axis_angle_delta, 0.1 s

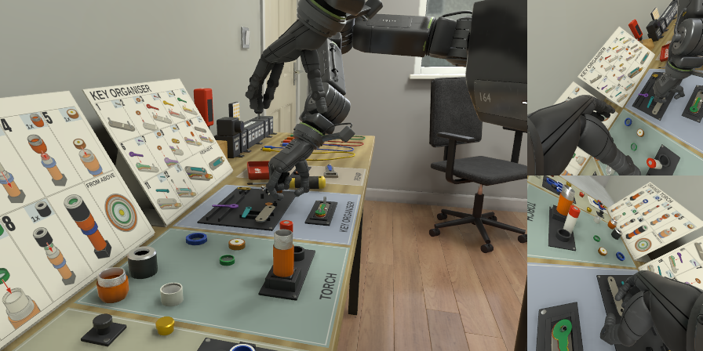R 511 -78 39, -2 0 -100, 95 30 -2, 14, tips 14 20 91, 14 58 92, 6 37 62, -8 34 55, -18 33 50. L 541 93 242, 0 0 -100, -72 70 0, 81, tips 13 10 103, 18 -89 104, 3 -90 105, -11 -90 102, -24 -88 86. Base. Camera 661 693 307, -12 -95 -27, -99 13 -1

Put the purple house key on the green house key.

right position: 3.6 -1.6 0.0; rotation: 0.02 -0.02 1.00 20.0; gripper: 1.4; thumb: 0.0 0.0 0.0; index: 0.0 0.0 0.0; middle: 0.0 0.0 -0.1; ring: 0.0 0.0 0.0; little: 0.0 0.0 0.0
left position: 0.0 0.0 0.0
base: 0.0 0.0 0.0
